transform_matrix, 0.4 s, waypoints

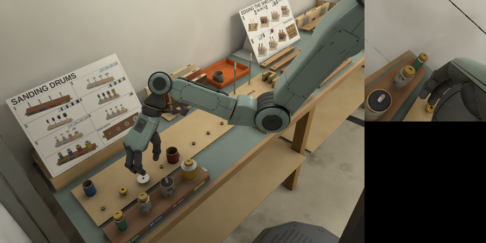R 465 418 127, 1 1 -100, -12 99 1, 50, tips 19 22 149, 30 90 150, 8 91 150, -13 48 79. Base. Camera -126 736 815, 60 -49 -63, -68 -72 -9
matrix: -0.992 -0.123 0.007 0.465 -0.123 0.992 0.015 0.418 -0.008 0.014 -1.000 0.127; gripper: 0.050; thumb: 0.019 0.022 0.149; index: 0.030 0.090 0.150; middle: 0.008 0.091 0.150; ring: -0.013 0.048 0.079
base: 0.000 0.000 0.000

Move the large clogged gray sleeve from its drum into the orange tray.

matrix: -0.981 0.195 0.006 0.397 0.195 0.981 0.017 0.407 -0.003 0.018 -1.000 0.111; gripper: 0.049; thumb: 0.020 0.022 0.149; ring: -0.013 0.048 0.080
